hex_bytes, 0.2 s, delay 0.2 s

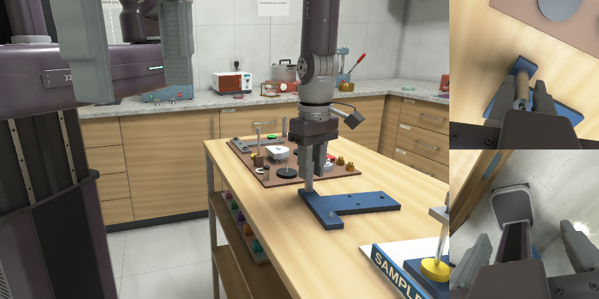R -69 22 255, 0 100 0, -44 0 -90, 94. L 181 264 598, 1 100 0, 89 -1 46, 27. Base. Camera 1187, -1 33 95, 100 3 0

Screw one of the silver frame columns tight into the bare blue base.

8008008008008008000007FD8048047FE7FAC18FFF800800800
